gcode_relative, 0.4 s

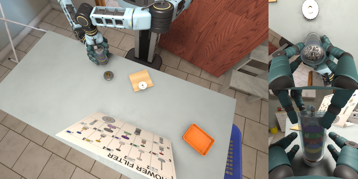R 433 -101 60, 42 90 -7, 91 -42 0, 75, tips 19 -46 131, 19 45 131, -19 46 131, -19 -46 131. L 436 -96 121, 0 0 -100, 64 -77 0, 43, tips 19 29 130, 19 -30 131, -19 -31 131, -19 31 131. Base. Camera 794 294 725, -34 -17 -93, -41 91 -1

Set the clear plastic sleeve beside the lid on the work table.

T1 G91 G1 X0.0 Y0.0 Z0.0 A0.0 B0.0 C0.0 S75.0
T2 G91 G1 X-0.2 Y-0.3 Z45.7 A0.0 B0.0 C0.0 S28.1
